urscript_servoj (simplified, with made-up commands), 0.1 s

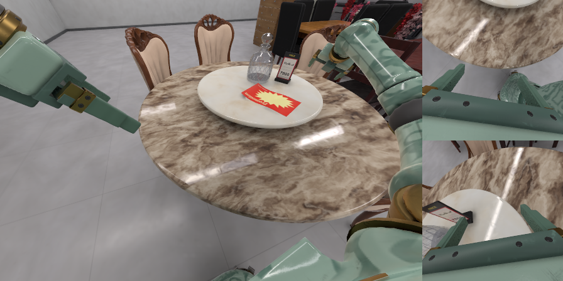R joints 80 73 -36 63 68 -83 77, 586 -765 182, 45 -58 -68, -88 -41 -23, 110. L joints 132 32 -80 109 -96 91 -14, 490 23 278, 17 -44 -88, -93 -36 0, 110. Torso joints 150. Camera 230 -36 420, 61 -31 -73, -45 -89 0
right: servoj([1.4001, 1.2795, -0.6244, 1.1022, 1.1790, -1.4538, 1.3440])
right: rq_move(0)
left: servoj([2.3038, 0.5665, -1.4019, 1.9038, -1.6814, 1.5820, -0.2450])
left: rq_move(0)
set_torso([0.150])

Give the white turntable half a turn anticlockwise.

halt
